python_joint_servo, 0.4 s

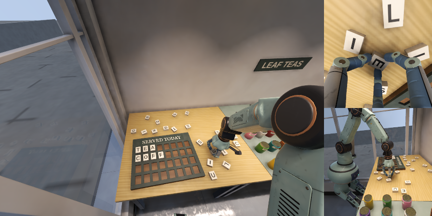R joints 8 24 112 3 32 -120, 424 -68 22, 1 0 -100, -32 95 -1, 31, tips 0 -23 146, 20 11 146, -22 12 146. Torso joints 173. Base. Camera 63 220 671, 74 9 -66, 12 -99 0
arm.servo_j([0.148, 0.423, 1.958, 0.050, 0.564, -2.088])
arm.gripper.move(0.031)
arm.move_thumb(0.000, -0.023, 0.146)
arm.move_index(0.020, 0.011, 0.146)
arm.move_middle(-0.022, 0.012, 0.146)
torso.move(0.173)
base.move(0.000, 0.000, 0.000)

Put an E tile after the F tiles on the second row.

arm.servo_j([0.092, 0.321, 1.975, 0.023, 0.646, -1.858])
arm.gripper.move(0.016)
arm.move_thumb(0.000, -0.017, 0.144)
arm.move_index(0.010, 0.007, 0.142)
arm.move_middle(-0.011, 0.007, 0.141)
